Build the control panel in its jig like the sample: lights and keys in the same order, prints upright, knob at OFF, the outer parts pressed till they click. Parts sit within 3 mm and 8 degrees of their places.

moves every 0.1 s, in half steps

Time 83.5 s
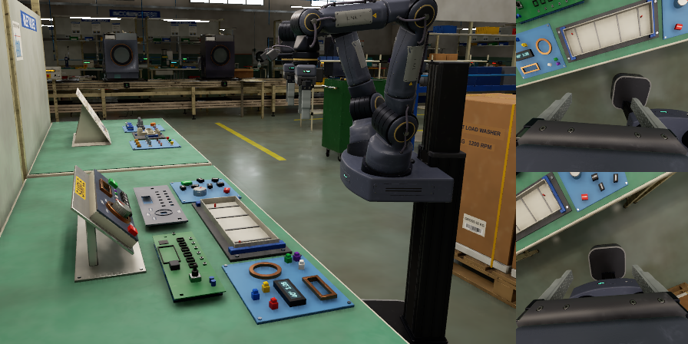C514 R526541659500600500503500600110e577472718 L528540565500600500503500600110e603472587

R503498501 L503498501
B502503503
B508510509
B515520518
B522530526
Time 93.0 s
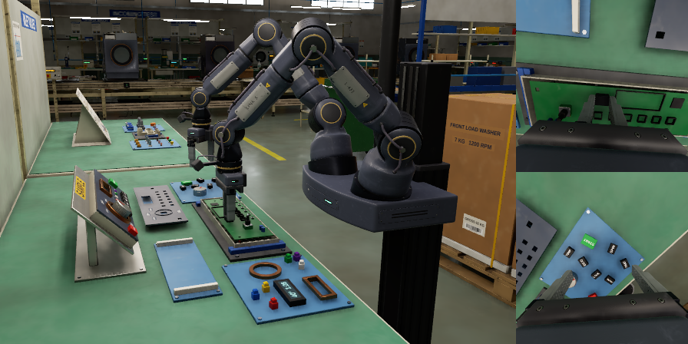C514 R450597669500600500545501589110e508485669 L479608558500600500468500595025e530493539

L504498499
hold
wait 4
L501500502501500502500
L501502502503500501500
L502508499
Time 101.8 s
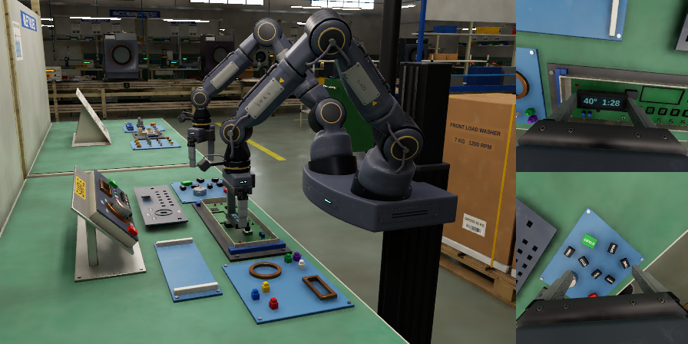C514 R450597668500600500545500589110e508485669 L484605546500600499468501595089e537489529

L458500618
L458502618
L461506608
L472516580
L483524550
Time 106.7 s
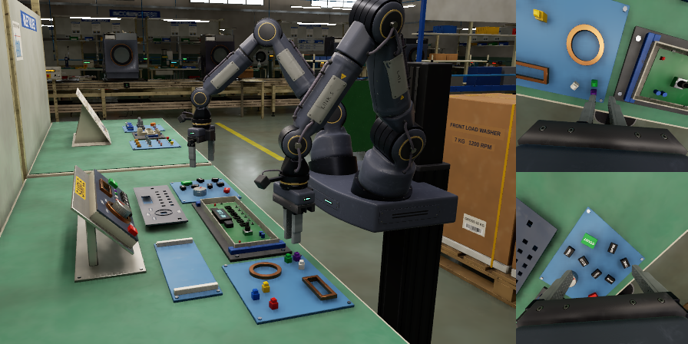C514 R450597668500600500545501589110e508485669 L519607512500600500454500589023e561482515

L515520479
L506510493
hold
hold
hold
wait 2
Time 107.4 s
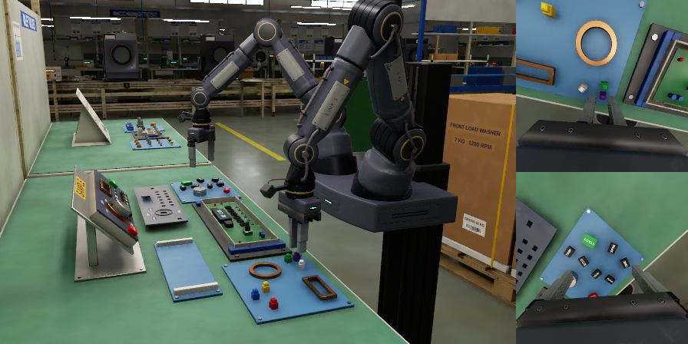C514 R450597668500600500545500589110e508485669 L521610509500600500454500589023e560483514

L501500502
hold
hold
hold
L501504502
L501510502
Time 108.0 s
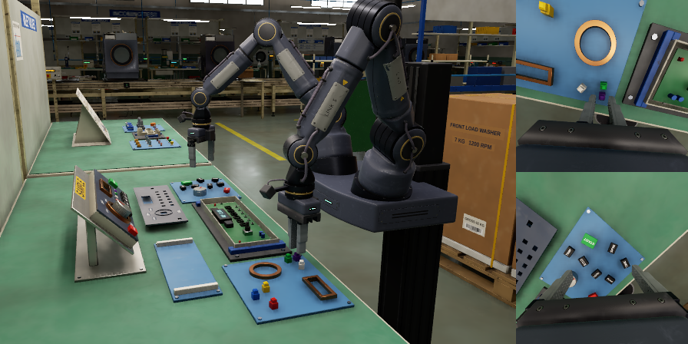C514 R450597668500600500545500589110e508485669 L521611510500600500453500589023e559483514

L500518500
L500520500
L503516501
L503508501
hold
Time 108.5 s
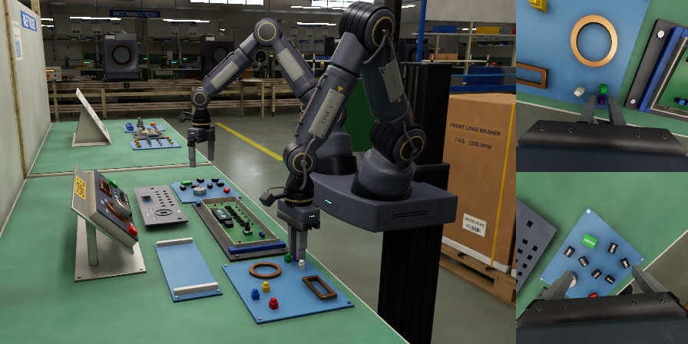C514 R450597668500600500545500589110e508485669 L521615510500600500454500589023e555486513

L500500500
L502500499500500500486
hold
hold
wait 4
L500498500500500500496
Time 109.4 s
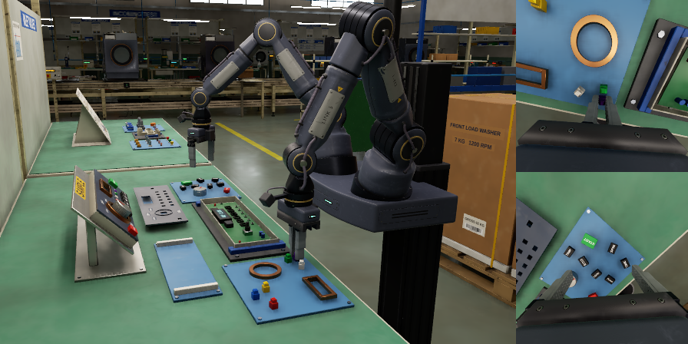C514 R450597668500600500545500589110e508485669 L521615510500600500454500589012e555486513

hold
hold
L503500501
L503498501
L503484501
L498470505
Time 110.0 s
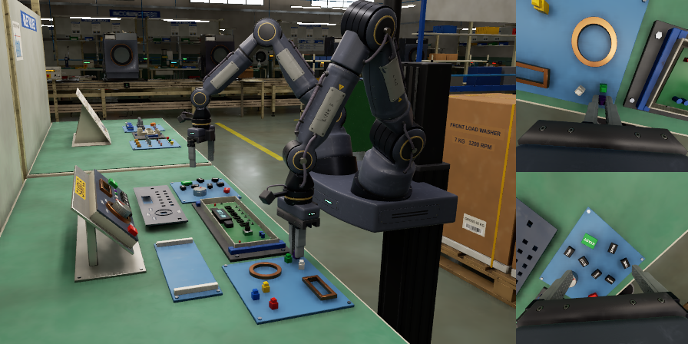C514 R450597668500600500545500589110e508485669 L521614510500600500453500589012e556485513

L489464526500502500500
L477464550500504500500
L461476580500504500500
L450490602502504499500
L444498613502506499500
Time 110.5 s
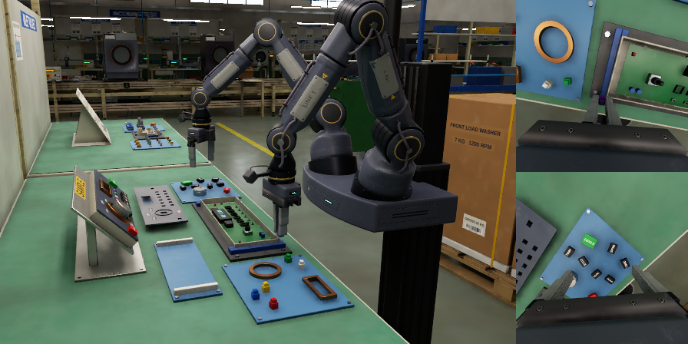C514 R450597668500600500545500589110e508485669 L511607529501600500457500590012e554482522

L444500615500506500500
L445500616501506502500e444514554
L443498617501506502500e447516556
L444498613500506500500e448520559
L444498613501506502500
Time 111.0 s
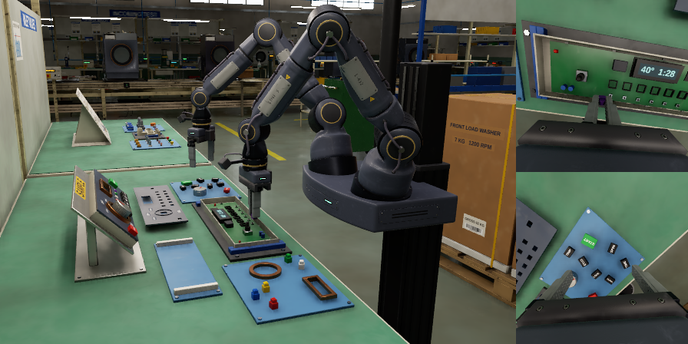C514 R450597668500600500545500589110e508485669 L495607561501600499462501592012e538485538

L444500613501506502500
L442500615501506502500
L444500613500506500500
L449500604502506499500
L460508583503504501500
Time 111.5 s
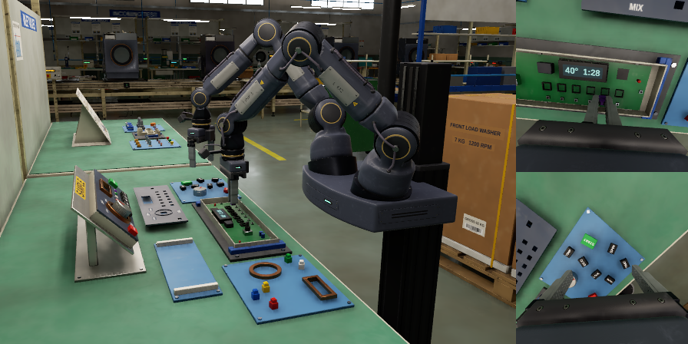C514 R450597669500600500545501589110e508485669 L480607591501600500467501594012e527494557

L472514559
L485512534501502502500
L494508513
hold
hold
hold
